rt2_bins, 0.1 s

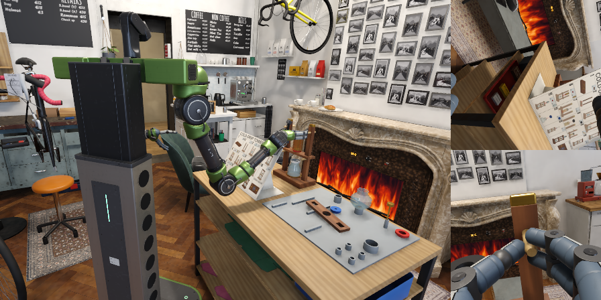R 615 -641 320, 67 -75 1, -75 -67 0, 0, tips 0 -9 146, 12 8 147, -12 8 146. L 610 196 183, 57 -72 -40, -10 -54 84, 126, tips 0 75 145, 12 -74 147, -12 -74 147. Base. Camera -833 -670 657, 90 30 -31, 32 -95 2

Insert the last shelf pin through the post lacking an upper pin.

0 128 129 128 128 128 128 255 128 128 128 128 128 128 128 128 128 128 128 128 128 128 128 0 128 128 128 128 128 128 128 128 128 128 128 128
